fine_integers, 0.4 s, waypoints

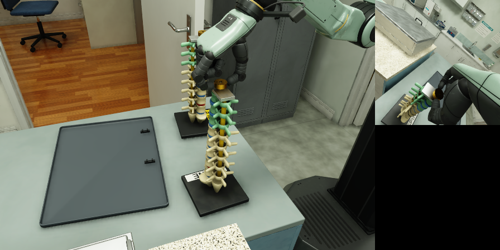R 710 68 340, -1 0 -100, 100 8 -1, 18, tips 22 30 129, 23 82 130, 8 52 87, -13 49 78. Base. Camera 974 610 686, -26 -75 -60, -95 32 0
71019,6753,34050,-21312,-23071,107,1774,2212,3043,12886,2301,8205,13025,818,5249,8733,-1339,4867,7814,0,0,0

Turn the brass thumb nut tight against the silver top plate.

71229,6892,34054,-13349,-28452,-65,1756,2220,3039,12807,2301,8214,13032,817,5219,8972,-1337,4847,7938,-3,0,-1
